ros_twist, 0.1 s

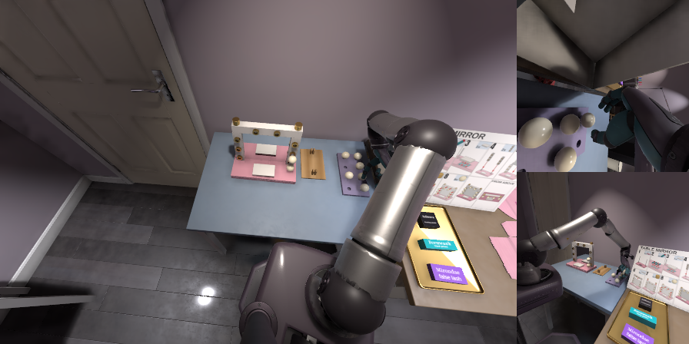R 526 -114 76, -54 21 -82, -35 -94 0, 44, tips 15 17 124, 24 77 125, 6 77 125, -10 40 66, -21 39 60. Base. Camera 7 178 746, 49 19 -85, 36 -93 0

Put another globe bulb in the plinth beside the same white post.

twist: {linear: {x: -0.029, y: 0.012, z: -0.084}, angular: {x: 0.00, y: 0.00, z: 0.00}}
gripper: {position: 0.044}
thumb: {thumb_x: 0.000, thumb_y: 0.000, thumb_z: 0.000}
index: {index_x: 0.000, index_y: 0.000, index_z: 0.000}
middle: {middle_x: 0.000, middle_y: 0.000, middle_z: 0.000}
ring: {ring_x: 0.000, ring_y: 0.000, ring_z: 0.000}
little: {little_x: 0.000, little_y: 0.000, little_z: 0.000}
cmd_vel: {linear: {x: 0.000, y: 0.000}, angular: {z: 0.00}}
